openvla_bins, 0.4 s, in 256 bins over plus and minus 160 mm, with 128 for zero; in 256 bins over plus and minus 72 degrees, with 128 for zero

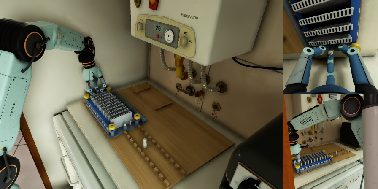R -225 -13 994, 14 82 56, -98 6 17, 13, tips 0 -14 147, 13 8 146, -13 7 146. Base. Camera 580, 1 -85 -53

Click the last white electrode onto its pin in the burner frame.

128 115 120 128 128 128 22 128 128 128 128 128 128 128 128 128 128 128 128
